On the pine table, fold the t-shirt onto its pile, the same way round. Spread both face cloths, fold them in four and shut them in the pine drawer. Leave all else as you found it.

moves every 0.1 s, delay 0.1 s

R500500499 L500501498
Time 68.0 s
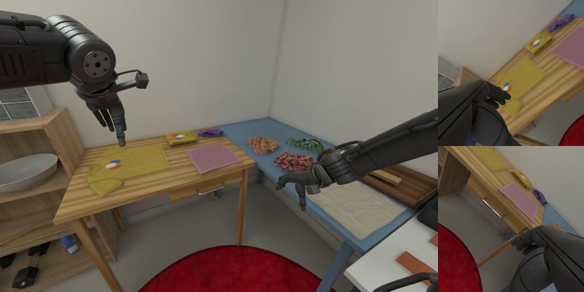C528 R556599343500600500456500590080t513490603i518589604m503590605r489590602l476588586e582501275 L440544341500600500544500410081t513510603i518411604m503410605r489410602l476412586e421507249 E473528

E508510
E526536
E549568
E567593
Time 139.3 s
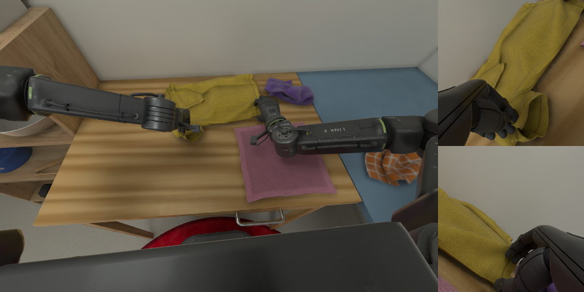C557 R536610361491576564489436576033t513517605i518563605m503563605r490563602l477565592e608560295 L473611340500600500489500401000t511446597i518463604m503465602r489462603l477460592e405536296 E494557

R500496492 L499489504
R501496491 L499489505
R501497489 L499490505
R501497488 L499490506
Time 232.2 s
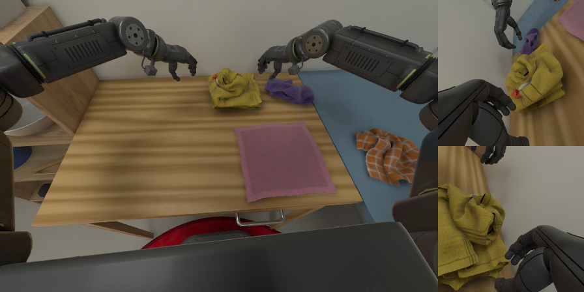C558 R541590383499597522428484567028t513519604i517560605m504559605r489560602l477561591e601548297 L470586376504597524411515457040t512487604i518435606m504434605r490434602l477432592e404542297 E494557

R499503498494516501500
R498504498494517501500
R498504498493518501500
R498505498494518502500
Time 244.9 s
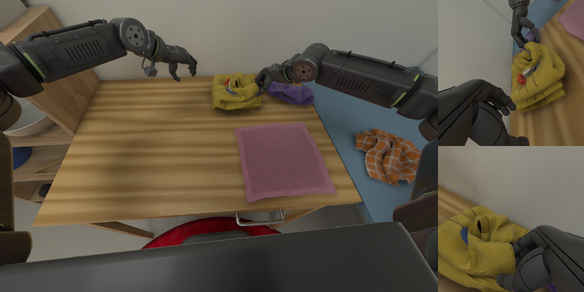C558 R532599371460592495487500599016t513525605i518553606m503554605r489554602l477556592e604553294 L470587377504597524411515457040t512487604i518435606m504434605r490434602l477432592e404541297 E494557

R513495502499500505500
R513495502500501505500
R513497503500501505500
R513498503500500505500
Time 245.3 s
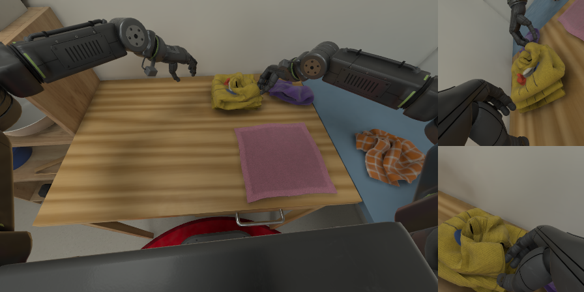C558 R536597372455589494487500599016t513525605i518553606m503554605r489554602l477556592e606553292 L470587377504597524411515457040t512487604i518435606m504434605r490434602l477432592e404542297 E494557

R513498504499500505500
R512498504499500505500
R512499505499500505500
R512500506499500505500
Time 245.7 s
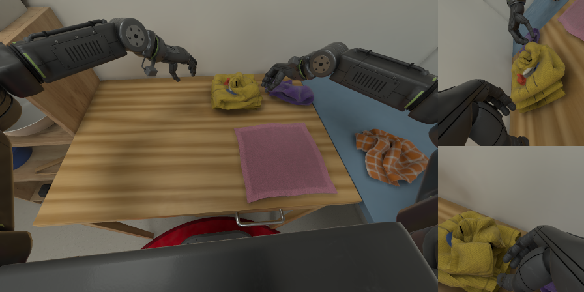C558 R540596374451587494487500599016t513525605i518553606m503554605r489554602l477556592e607554290 L470587377504597524411515457040t512487604i518435606m504434605r490434602l477432592e404542297 E494557

R511500506500500504500
R510500505500500504500
R507500504
R505500503500500502500
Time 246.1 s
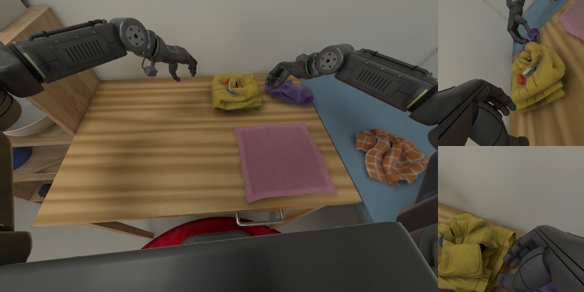C558 R544596376446584493487500599016t513525605i518553606m503554605r489554602l477556592e608556290 L470587377504597524411515457040t512487604i518435606m504434605r490434602l477432592e404542297 E494557

hold
hold
hold
hold
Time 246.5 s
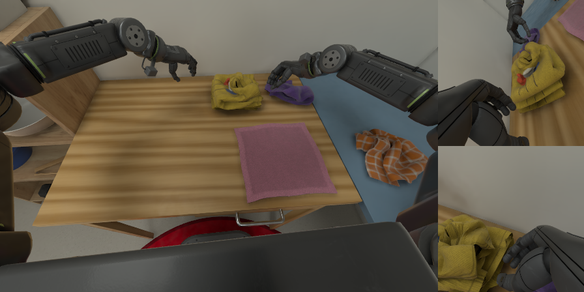C558 R546596377444583493487500599016t513525605i518553606m503554605r489554602l477556592e608556290 L470587377504597524411515457040t512487604i518435606m504434605r490434602l477432592e404542297 E494557

R499501499t500505500i500494500m500496501r500495500l500495500
R498501500500501500500
R496502501t500505500m500495500r500495500l500495500
R494502501500502500500t500503499i500497499m500499499r500497500
R492503501500502500500t500509497i500495498m500497499e496496505
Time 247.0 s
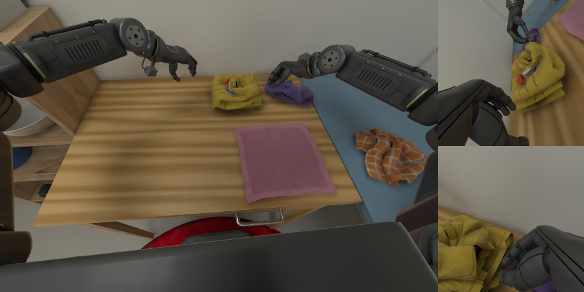C558 R545596377444583493488500599006t513530605i518548606m503549605r489549602l477551592e607556290 L470587377504597524411515457040t512487604i518435606m504434605r490434602l477432592e404542297 E494557

R491503501500502500500t500502499i500499499m500499500
R490503502500502500500t500507498i500496499m500497500
R490504501500502500500t501511496i499494498m500497499
R490504501500502500500t502515494i499492497m500496498
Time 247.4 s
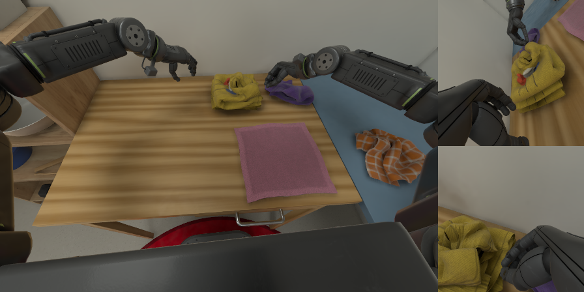C558 R542597378444583494490500599000t513535603i518545604m503547605r489548602l477550592e606555291 L470587377504597524411515457040t512487604i518435606m504434605r490434602l477432592e404541297 E494557

R490503500t500495502i500503501m500501501
R489503500m500502501
R489503499500501500500
R489503499
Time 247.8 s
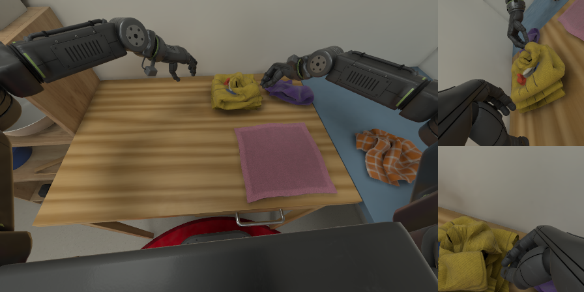C558 R539598379444583495492500600001t513533604i517547605m503547605r489548602l477550592e605555293 L470587377504597524411515457040t512487604i518435606m504434605r490434602l477432592e404541297 E494557

R490502498
R490502498
R490502498
R489503498
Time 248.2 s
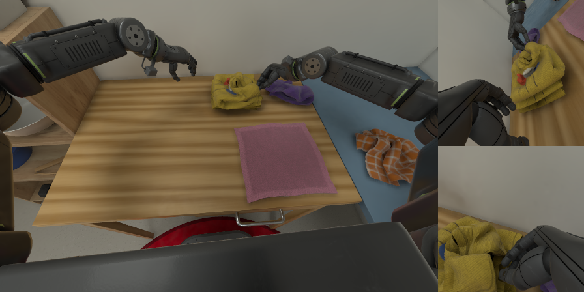C558 R536599378444583495492501600003t513532604i517547605m503548605r489548602l477550592e604556294 L470587376504597524411515457040t512487604i518435606m504434605r490434602l477432592e404541297 E494557

R489503498
R489502498
R490502498
R490501498
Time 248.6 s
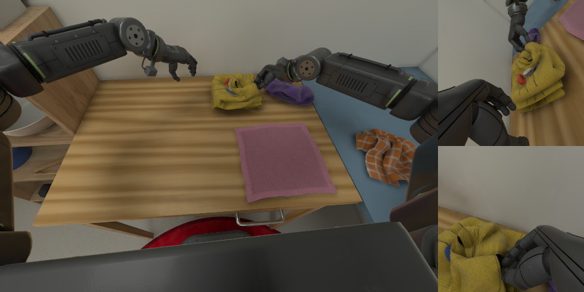C558 R532600378444583495492501600003t513532604i517547605m503548605r489548602l477550592e602556295 L470587377504597524411515457040t512487604i518435606m504434605r490434602l477432592e404541297 E494557

R491501498
R493501498
R495501498
hold
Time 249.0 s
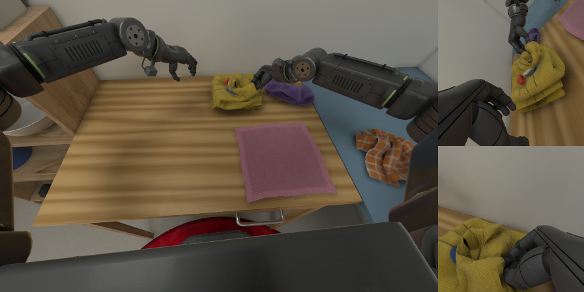C558 R530600378444583495492501600003t513532604i517547605m503548605r489548602l477550592e601556296 L470587376504597524411515457040t512487604i518435606m504434605r490434602l477432592e404541297 E494557

hold
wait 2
R499500500t500497500i500503500m500503500r500503500l500502500
Rt500491500i500508500m500508500r500508500l500507500
R499501501t500486500i500514500m500513500r500512500l500512500
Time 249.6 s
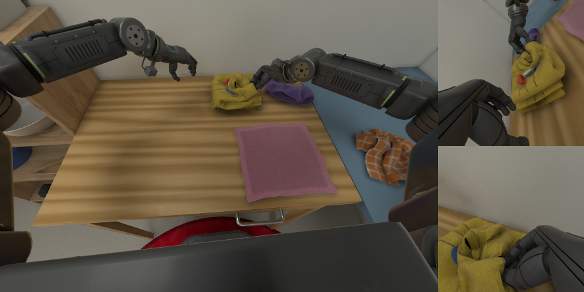C558 R529600378444583495492501600004t513531604i518548605m503548605r489548602l477550592e601556296 L470587376504597524411515457040t512487604i518435606m504434605r490434602l477432592e404541297 E494557

R499501501t500483500i500517500m500514500r500516500l500513501
R499501501t500482500i500518500m500515500r500517500l500518500
R499500501t500481500i500518500m500517501r500515501l500516499
R499500501t500481500i500517500m500520500r500518499l501515496
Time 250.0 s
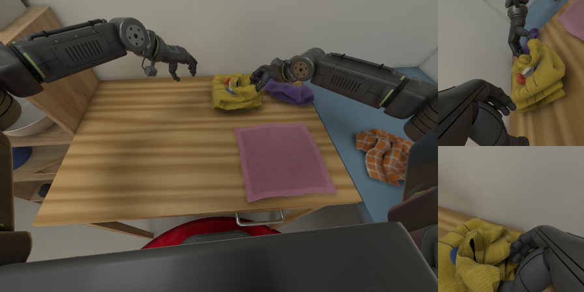C558 R529600379444582495492501600037t513514605i518565606m503563605r489565602l476566593e601556297 L470587376504597524411515457040t512487604i518435606m504434605r490434602l477432592e404541297 E494557

R499500501t500481499i500515500m500521500r500517499l501514494
R499501501r500512499l500510495
R499501501i500507498r500507500
R499501501501500500500i500504499r500505500l499505497
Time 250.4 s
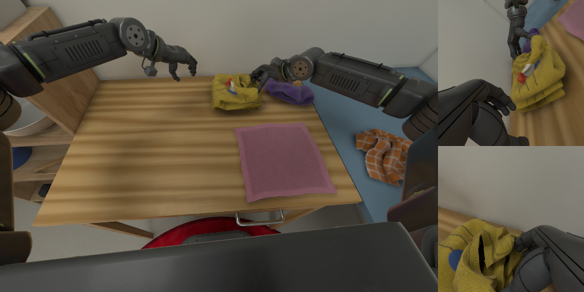C558 R529600379444583495492501600080t513492604i518585605m503587606r489585602l477582589e600556297 L470587376504597524411515457040t512487604i518435606m504434605r490434602l477432592e404541297 E494557

R499500501l499505497
R499500501
R500500501t500499500
R500501501
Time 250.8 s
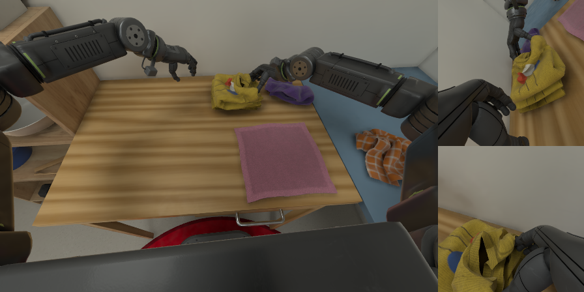C558 R529600380444583496492500600080t513490603i518589604m503589605r489590602l477585587e600557298 L470587376504597524411515457040t512487604i518435606m504434605r490434602l477432592e404541297 E494557

R499501501
R499501501
R499501501
R499501501
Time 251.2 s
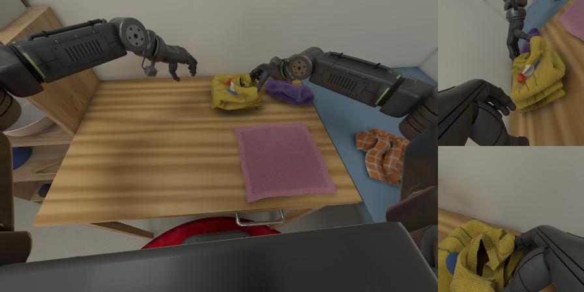C558 R529600381444583496492500600080t513490603i518589604m503589605r489590602l477585587e599557298 L470587376504597524411515457040t512487604i518435606m504434605r490434602l477432592e404541297 E494557

R499500501
R499500501
R499500501
R499500501
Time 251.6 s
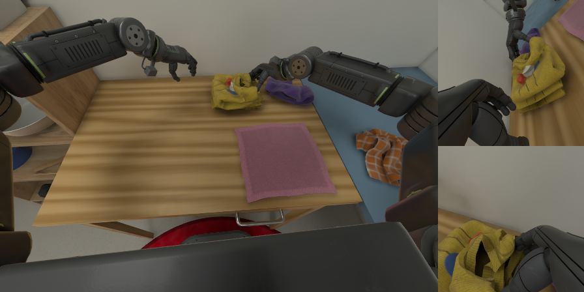C558 R529600381444583496492500600080t513490603i518589604m503589605r489590602l477585587e599557299 L470587376504597524411515457040t512487604i518435606m504434605r490434602l477432592e404541297 E494557

R499501501
R499501501
R499501501
R499500501
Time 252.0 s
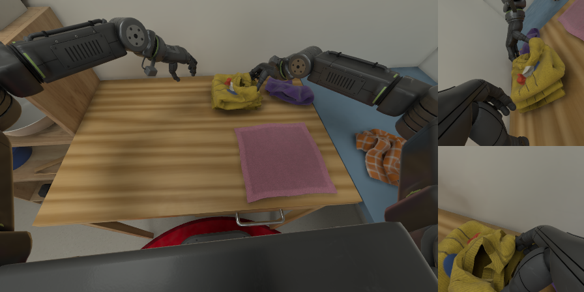C558 R529600382444583496492500600080t513489603i518589604m503589605r489590602l477585587e598557299 L470587376504597524411515457040t512487604i518435606m504434605r490434602l477432592e404541297 E494557

R499500501
hold
hold
hold
R500501500
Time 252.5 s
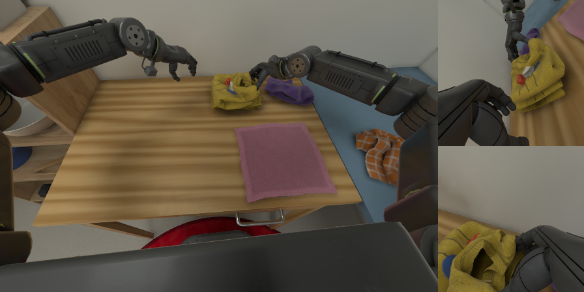C558 R528600383444583496492500600080t513489603i518589604m503589605r489590602l477585587e598557299 L470587376504597524411515457040t512487604i518435606m504434605r490434602l477432592e404541297 E494557

R499502502
R498502503500500501500
R498503504
R497503505
R497503505500499501500
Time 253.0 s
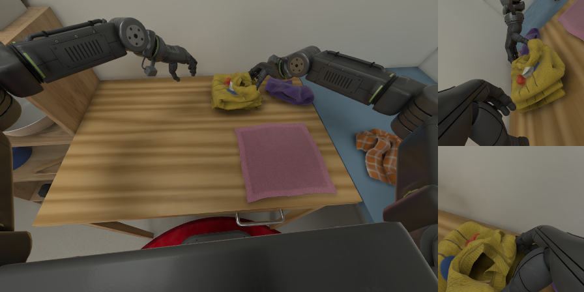C558 R528601384443582496492500600080t513489603i518589604m503589605r489590602l477585587e597558300 L470587376504597524411515457040t512487604i518435606m504434605r490434602l477432592e404541297 E494557

R497502505
R498502503500500501500
hold
hold
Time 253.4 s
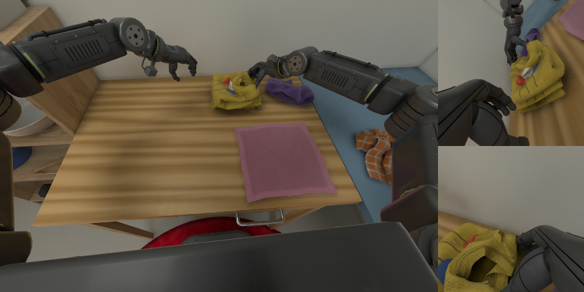C558 R527602386442582495491500600080t513489603i518589604m503589605r489590602l477585587e595559301 L470587376504597524411515457040t512487604i518435606m504434605r490434602l477432592e404541297 E494557

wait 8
Rt500497499i500504498m500502499
Rt500491495i500511494m500508496r500504498l499504498
Rt500484491i500520488m500512493r500511494l499507496
Rt499483488i500518488m500517488r500514491l498514490
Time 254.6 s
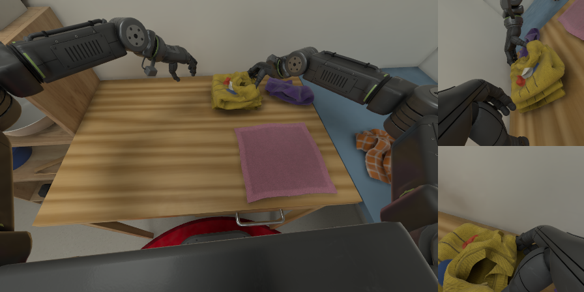C558 R527602386442581495492500600080t512488603i518590604m503590605r489590602l477585587e595559301 L470587376504597524411515457040t512487604i518435606m504434605r490434602l477432592e404541297 E494557

Rt499488490i500513490m500512491r500514490l499515487
Ri500507493m500510492l498514486
Ri500506494r500508494
Rt501498499i501506494l499504495
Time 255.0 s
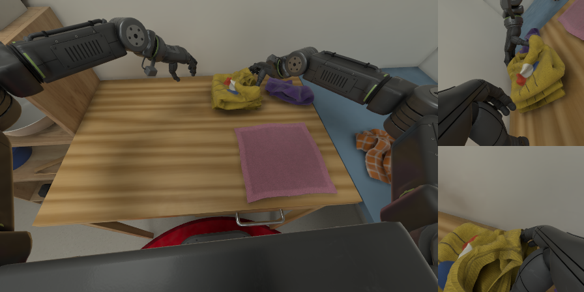C558 R527602386442581495492500600080t512471591i517606595m503606594r489605592l475599577e595559301 L470587376504597524411515457040t512487604i518435606m504434605r490434602l477432592e404541297 E494557

Rt501499499i501505494
Ri501504495
Ri500503496
Ri500502496
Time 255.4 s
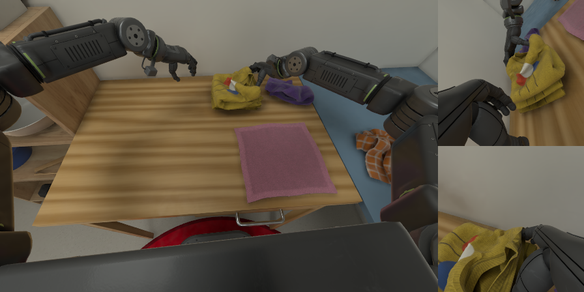C558 R527602386442581495492500600080t513469590i518610592m503610591r489611588l474606569e595559301 L470587376504597524411515457040t512487604i518435606m504434605r490434602l477432592e404541297 E494557

hold
hold
Ri500499500
Ri500499501
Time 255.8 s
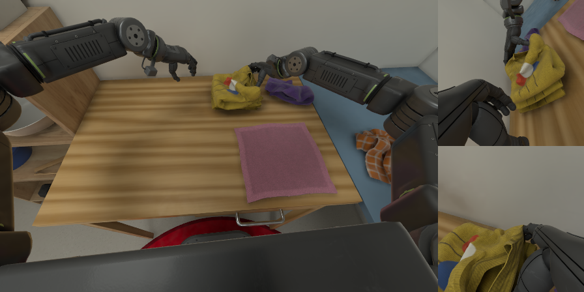C558 R527602386442581495492500600080t513469589i518611589m503610591r489611588l474606569e595559301 L470587376504597524411515457040t512487604i518435606m504434605r490434602l477432592e404541297 E494557

R500501500
R500501501
R501502502
R501503503
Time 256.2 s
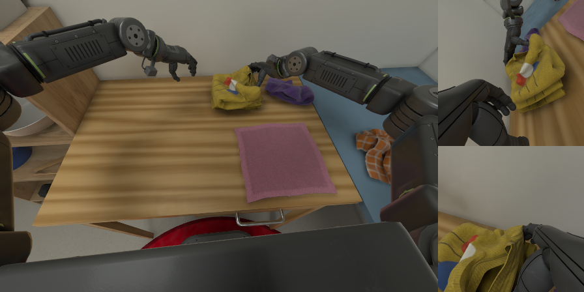C558 R527602387442581495492500600080t513469589i518610590m503610591r489611588l474606569e595559302 L470587376504597524411515457040t512487604i518435606m504434605r490434602l477432592e404541297 E494557

R501503502
R501502502
hold
hold
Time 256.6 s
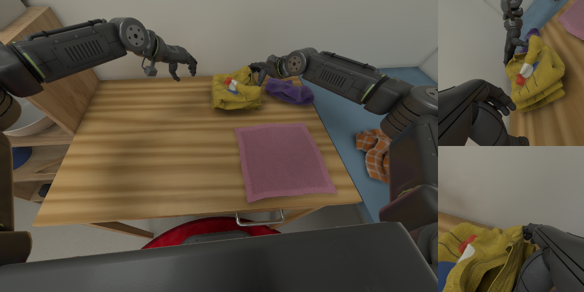C558 R528603387442581495492500600080t513469589i518610590m503610591r489611588l474606569e594560302 L470587376504597524411515457040t512487604i518435606m504434605r490434602l477432592e404541297 E494557

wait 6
R500501499
hold
R501502499500500499500
R502502499e499495501
R504503499500500498500e498495503
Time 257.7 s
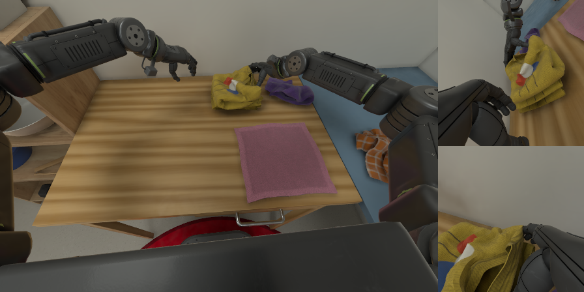C558 R528603388442582495492500600080t513469589i518610590m503610591r489611588l474606569e594560302 L470587376504597524411515457040t512487604i518435606m504434605r490434602l477432592e404541297 E494557

R505503500501500497500
R505504500501500497500
R506504500501500497500
R505504500500500497500
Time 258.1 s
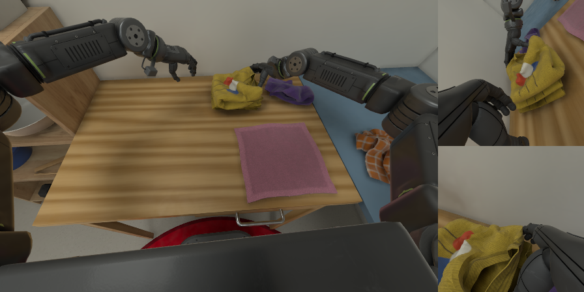C558 R530604388444583496492500600080t513469589i518610590m503610591r489611588l474606569e594559302 L470587376504597524411515457040t512487604i518435606m504434605r490434602l477432592e404541297 E494557

R505503500500500497500
R503503500
R503502499500500498500
hold
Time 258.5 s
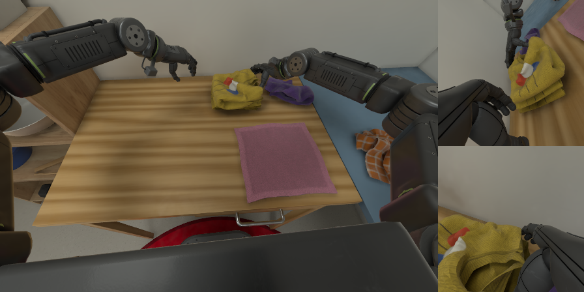C558 R532605389447585496492500600080t513469589i518610590m503610591r489611588l474606569e594558302 L470587376504597524411515457040t512487604i518435606m504434605r490434602l477432592e404541297 E494557

hold
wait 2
Rt500504504i500493505m500495504r500494504l502496505
hold
Rt500504504i500493505m500495504r500494504l501496505
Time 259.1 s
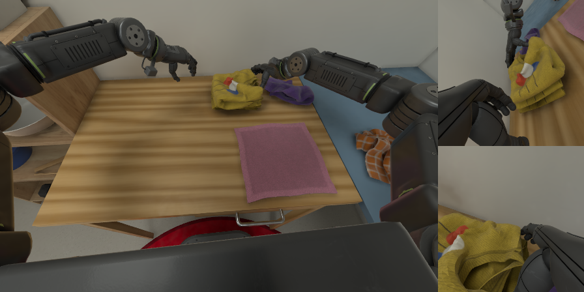C558 R532606388448585495492500600080t513469589i518610590m503610591r489611588l474605569e594558302 L470587376504597524411515457040t512487604i518435606m504434605r490434602l477432592e404541297 E494557

Ri500495504m500496504r500496504l501495505
Rt500502502m500496504r500496503
Rm500496503r500497503
Rt500503502
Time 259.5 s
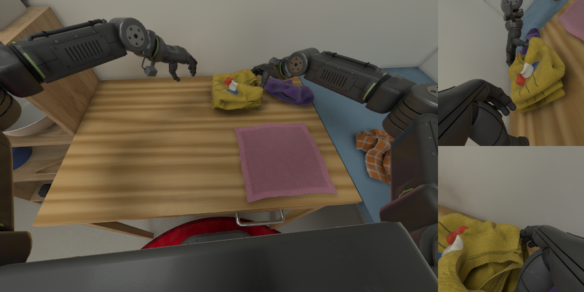C558 R532606388448585496492500600080t513473594i517602596m503604596r489604593l476599576e594558302 L470587376504597524411515457040t512487604i518435606m504434605r490434602l477432592e404541297 E494557

Rt500503502i500498501r500499501
Rt500505503i500494503m500497501r500493504l500495505
Rt500512505i500490504m500495502r500492505l500493505
Rt500513505i500490504m500494502l500494505
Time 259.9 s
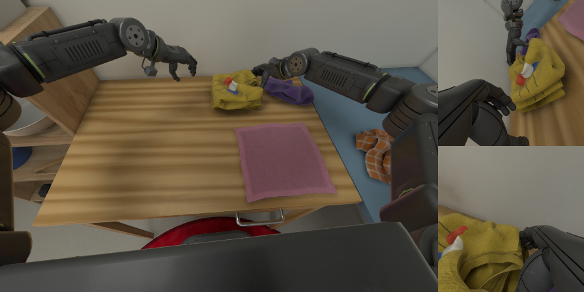C558 R532606388448585496492500600080t513477596i517599598m503601599r489600596l476597579e594558302 L470587376504597524411515457040t512487604i518435606m504434605r490434602l477432592e404541297 E494557

Rt500508503i500495502m500496502r500495503l500496503
Rt500501500i500500501
Rt500496499m500500501l500498502
Rt500495498m500500501r500498501l500498502
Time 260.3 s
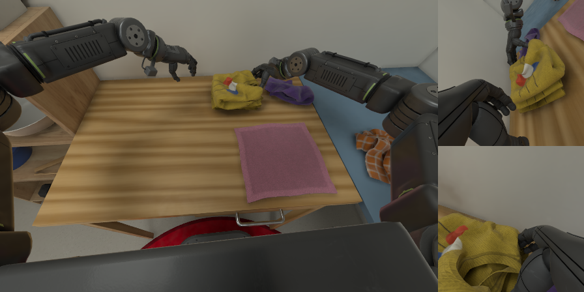C558 R532605388448585496492500600080t513487600i517591602m503595601r489592601l476590584e594558302 L470587376504597524411515457040t512487604i518435606m504434605r490434602l477432592e404541297 E494557

Rm500499501r500497501l500497502
Rt500498500i500499501r500496501
Rt500499500m500498501
Rt500499500m500499501
R501501499m500498501r500498500l501499501
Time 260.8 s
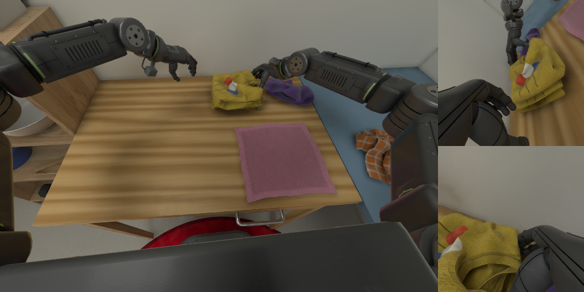C558 R532606388448585496492500600080t513483599i517592603m503595602r489589602l476588586e594558302 L470587376504597524411515457040t512487604i518435606m504434605r490434602l477432592e404541297 E494557

R502501499
R504500500500500501500m500499501
R505500500500500502500
R507499500
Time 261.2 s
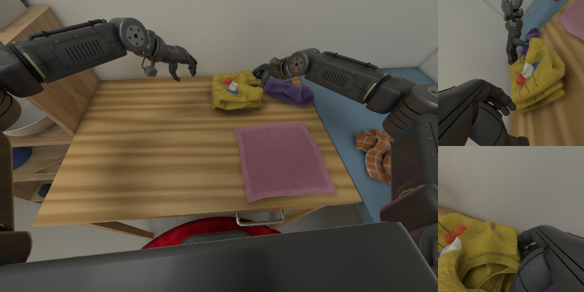C558 R533606389447585496492500600080t513482599i517591603m503593603r489587602l477585587e594559302 L470587376504597524411515457040t512487604i518435606m504434605r490434602l477432592e404541297 E494557

R509499499500500503500t500501500r500499500l499500500
R509499499m500499500
R509499499500500502500
R509498500500500502500
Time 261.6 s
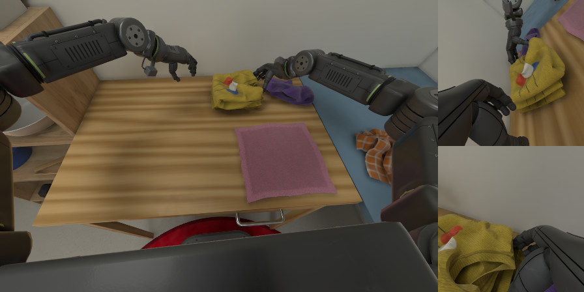C558 R536605389445583495492500600080t513483599i517591603m503593604r490586602l476584588e596559301 L470587376504597524411515457040t512487604i518435606m504434605r490434602l477432592e404541297 E494557

R509497500
R508497500
R508498500t499497499i500508495m500507496r500513495l501510493
R508497500t501495498m500509495l500514490
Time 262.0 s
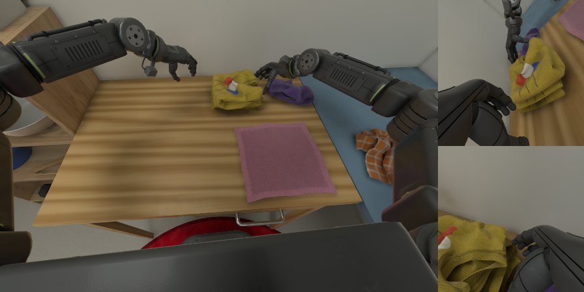C558 R539604389444582495492500600080t513483599i517591603m503592604r490586602l476584588e597560300 L470587376504597524411515457040t512487604i518435606m504434605r490434602l477432592e404541297 E494557

Rt500495498i500508495
Rt499497499r500506496
Rt500499499
hold
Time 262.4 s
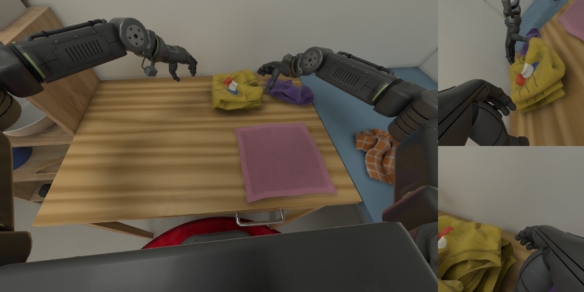C558 R540603389444582495492500600080t512478597i517600598m503601599r489600596l477596579e597560299 L470587376504597524411515457040t512487604i518435606m504434605r490434602l477432592e404541297 E494557

R501499499
R502498499
R505496499
R507494499500500499500
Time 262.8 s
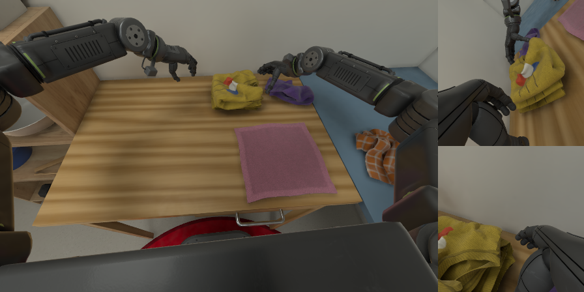C558 R541603389444582495492500600080t513478597i517600598m503601599r489601595l477597579e597560299 L470587376504597524411515457040t512487604i518435606m504434605r490434602l477432592e404541297 E494557

R508492499500500498500
R508489499500500497500
R506488499501500496500
R504487499501500495500
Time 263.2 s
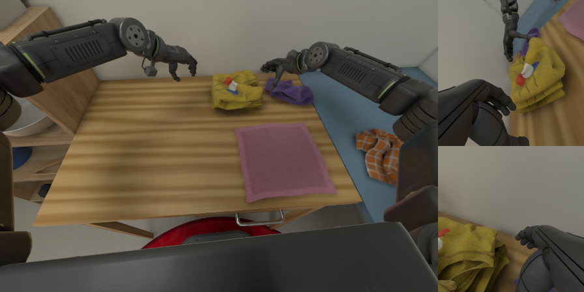C558 R544600389445584495492500600080t513478597i517600598m503601599r489601595l477597579e598559299 L470587376504597524411515457040t512487604i518435606m504434605r490434602l477432592e404541297 E494557

R501488499501500495500
R498487500501500494500
R495487500500500493500
R492487500500500491500
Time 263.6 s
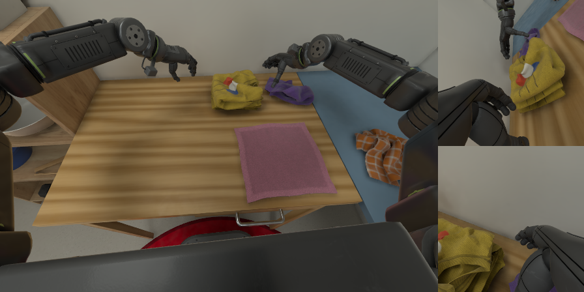C558 R544597390450586496492500600080t513478597i517600598m503601599r489601595l477597579e599556299 L470587376504597524411515457040t512487604i518435606m504434605r490434602l477432592e404541297 E494557

R489488500501500490500
R486487500501500489500
R486488500501500490500
R485490500501500490500
